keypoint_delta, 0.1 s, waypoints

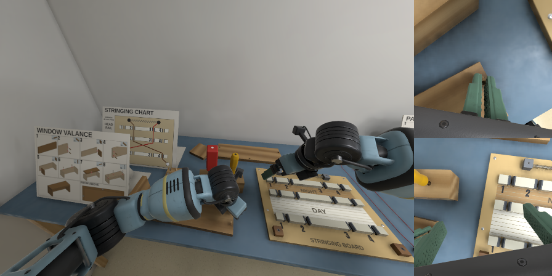R 250 363 317, -10 91 41, 97 0 24, 110. L 89 501 267, 23 96 18, 64 0 -77, 6. Base. Camera 546, 0 57 82, 100 0 0

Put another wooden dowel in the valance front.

R499500500 L501502500495500505502499495 B500500500
